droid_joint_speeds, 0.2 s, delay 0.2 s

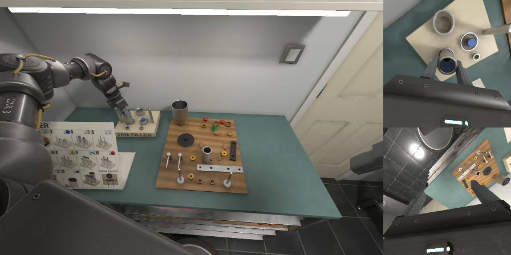R joints 151 41 -79 139 -68 58 -137, 266 -183 488, 11 16 -98, 20 96 18, 110. L joints 100 57 -122 62 -62 18 -105, 571 592 118, 15 -7 -99, -42 -91 0, 42. Torso joints 812. Base. Head 21 46. Camera 125 29 649, 64 25 -72, 36 -93 0

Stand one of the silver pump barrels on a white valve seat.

[0.01, 0.01, 0.01, 0.01, 0.01, 0.01, 0.01, 0.00, 0.05, 0.02, 0.00, 0.04, -0.04, -0.02, 0.00, 0.49, 0.000, 0.000, 0.000, 0.00, 0.00, 0.00]
